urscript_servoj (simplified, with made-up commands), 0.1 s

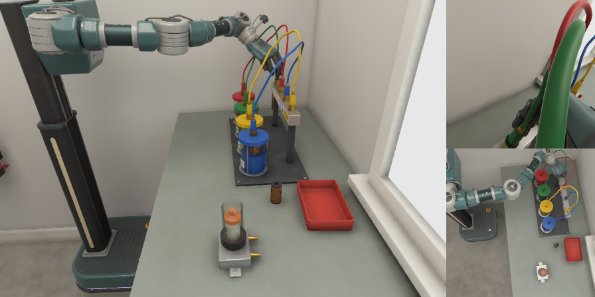R joints 84 -4 -86 48 36 -90 117, 745 43 1036, 34 6 -94, 49 -86 12, 23, tips 15 29 124, 23 68 126, 7 65 125, -10 40 66, -22 39 59. Torso joints 743. Base. Camera 539 -1080 1356, 0 87 -49, 100 -2 -5
servoj([1.4725, -0.0637, -1.5088, 0.8343, 0.6267, -1.5721, 2.0507])
rq_move(194)
set_thumb([0.015, 0.029, 0.124])
set_index([0.023, 0.068, 0.126])
set_middle([0.007, 0.065, 0.125])
set_ring([-0.010, 0.040, 0.066])
set_little([-0.022, 0.039, 0.059])
set_torso([0.743])
set_base([0.000, 0.000, 0.0000])

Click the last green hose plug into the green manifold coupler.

servoj([1.4843, -0.0653, -1.5005, 0.8184, 0.6302, -1.5684, 2.0319])
rq_move(201)
set_index([0.024, 0.065, 0.125])
set_middle([0.007, 0.064, 0.125])
set_ring([-0.010, 0.040, 0.065])
set_little([-0.021, 0.039, 0.059])
set_base([0.000, 0.000, 0.0002])
